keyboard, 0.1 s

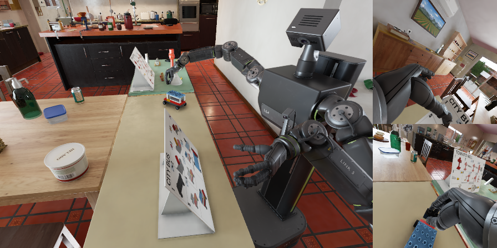R -131 487 1288, -22 94 -27, -78 0 62, 11, tips 13 25 104, 19 48 105, 5 48 105, -9 36 47, -18 35 43. L 123 329 337, -96 23 19, 19 -1 98, 81, tips 13 10 103, 18 -89 104, 3 -89 105, -11 -90 102, -24 -88 86. Base. Camera 1425, 0 55 83, 100 1 0

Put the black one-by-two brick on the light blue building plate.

R> x11 L> w1 B 1 1 -0.1
